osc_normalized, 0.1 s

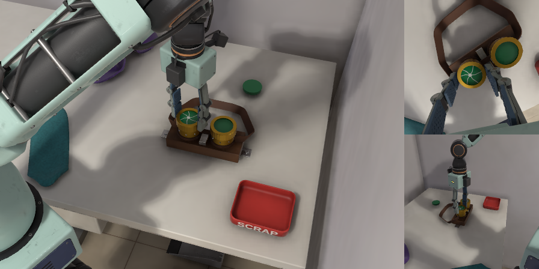R 470 -1 87, 0 0 -100, 9 -100 0, 57. Base. Camera -31 -460 816, 50 42 -76, 65 -76 1

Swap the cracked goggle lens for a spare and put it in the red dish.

[0.001, 0.001, 0.008, 0.000, 0.000, 0.007, 0.02, 0.000, 0.000, 0.000]
